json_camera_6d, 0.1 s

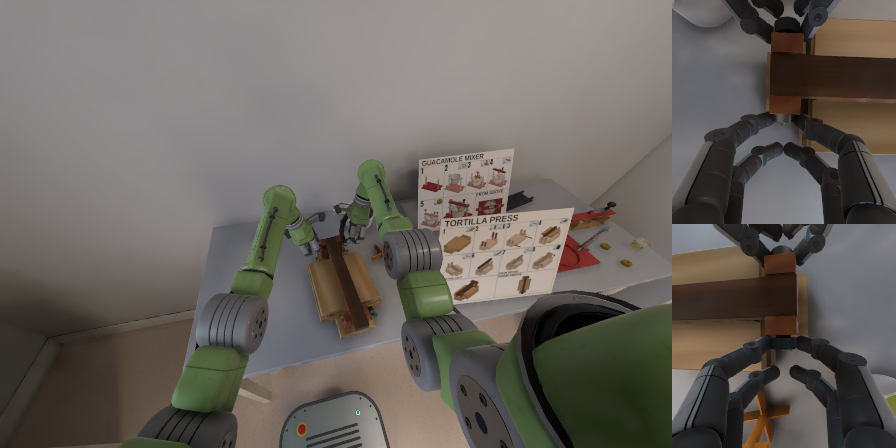R 46 53 815, -25 80 55, -30 -60 74, 23, tips 19 -19 148, 18 19 147, -18 14 145, -18 -13 145. L -78 82 789, 29 57 77, 30 70 -64, 18, tips 18 17 147, 18 -18 147, -18 -8 143, -18 7 144. Base. Camera 730, 0 -67 -74
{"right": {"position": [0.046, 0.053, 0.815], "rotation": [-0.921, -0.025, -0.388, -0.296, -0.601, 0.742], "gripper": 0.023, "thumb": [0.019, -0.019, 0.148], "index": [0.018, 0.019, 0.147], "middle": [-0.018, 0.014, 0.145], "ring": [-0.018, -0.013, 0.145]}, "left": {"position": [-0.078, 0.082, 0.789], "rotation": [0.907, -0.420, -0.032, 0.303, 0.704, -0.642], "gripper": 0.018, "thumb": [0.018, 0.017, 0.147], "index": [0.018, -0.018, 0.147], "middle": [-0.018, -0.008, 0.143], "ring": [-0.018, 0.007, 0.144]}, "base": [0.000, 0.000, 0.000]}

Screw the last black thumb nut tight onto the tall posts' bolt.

{"right": {"position": [0.046, 0.052, 0.813], "rotation": [-0.917, -0.022, -0.398, -0.298, -0.626, 0.720], "gripper": 0.022, "thumb": [0.017, -0.020, 0.148], "index": [0.018, 0.019, 0.147], "middle": [-0.018, 0.012, 0.144], "ring": [-0.018, -0.011, 0.145]}, "left": {"position": [-0.078, 0.082, 0.788], "rotation": [0.907, -0.420, -0.033, 0.303, 0.705, -0.641], "gripper": 0.003, "thumb": [0.018, 0.010, 0.145], "index": [0.017, -0.006, 0.143], "middle": [-0.018, -0.008, 0.143], "ring": [-0.018, 0.008, 0.144]}, "base": [0.000, 0.000, 0.000]}
